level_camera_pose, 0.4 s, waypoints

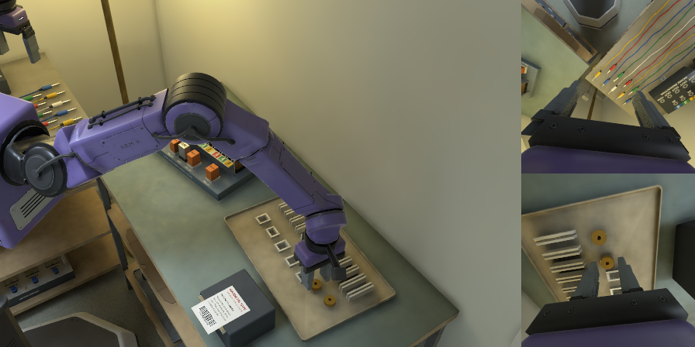R 123 978 691, 0 100 0, -88 0 -48, 36. L -629 752 1237, 0 100 0, -92 0 40, 94. Base. Camera 1018, 0 69 72, 100 0 0
R531745423500600500412500452036 L343688559500600500408500540094 B500500500

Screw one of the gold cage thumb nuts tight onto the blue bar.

R531749423500600500412500452036
